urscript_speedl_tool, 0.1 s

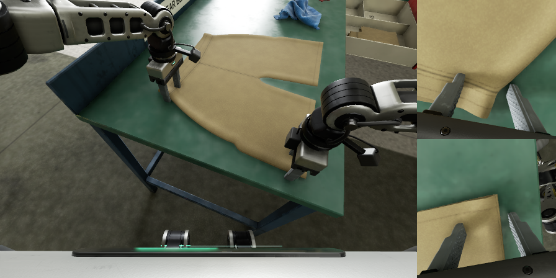R 206 410 190, 1 100 0, -38 1 -92, 59. L -117 410 446, 0 100 0, -38 0 -92, 59. Base. Head 0 57. Camera 644, 0 84 54, 100 0 0

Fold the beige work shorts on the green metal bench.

speedl(in_tool([0.000, 0.000, 0.009, 0.00, 0.00, 0.00]), a=5) # right
rq_move(118) # right
speedl(in_tool([0.002, 0.002, 0.003, 0.00, 0.00, 0.00]), a=5) # left
rq_move(118) # left
set_base([0.000, 0.000, 0.00])
set_head([0.00, 0.00])
